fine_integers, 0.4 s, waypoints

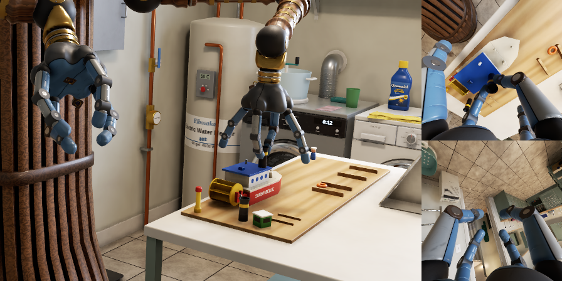R 566 -543 279, 63 -39 -67, 74 3 68, 56, tips 0 -38 179, 38 0 179, 0 38 179, -38 0 179. L 585 120 133, 0 0 -100, -3 100 0, 16, tips 0 18 179, 119 0 176, -1 -18 179, -116 0 177. Base. Camera 1259 -1305 498, -49 84 -22, 86 52 6
56582,-54345,27855,17423,15338,2977,5647,0,-3826,17919,3782,-5,17879,34,3781,17863,-3766,-24,17914,58457,11962,13261,542,-31372,-24,1636,0,1766,17884,11853,-1,17566,-64,-1830,17878,-11600,4,17707,0,0,0

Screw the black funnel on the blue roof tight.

56567,-54323,27849,17427,15337,2980,5628,0,-3821,17920,3776,-5,17872,31,3788,17858,-3748,-19,17912,58386,12004,13217,-11223,-29277,-64,141,0,751,17349,11553,-1,17673,71,-304,17037,-11554,3,17734,-6,-8,3
